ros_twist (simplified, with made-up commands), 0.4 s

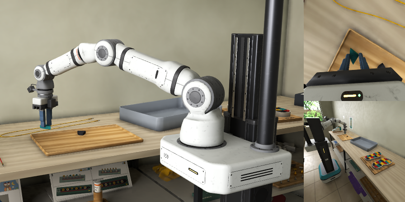R 416 -653 72, 1 -1 -100, -82 -57 0, 27. Base. Camera 811 1004 492, -48 -86 -19, -87 48 1

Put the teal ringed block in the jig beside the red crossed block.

twist: {linear: {x: -0.160, y: -0.014, z: 0.110}, angular: {x: 0.01, y: 0.00, z: -0.47}}
gripper: {position: 0.024}
cmd_vel: {linear: {x: 0.000, y: 0.000}, angular: {z: 0.000}}
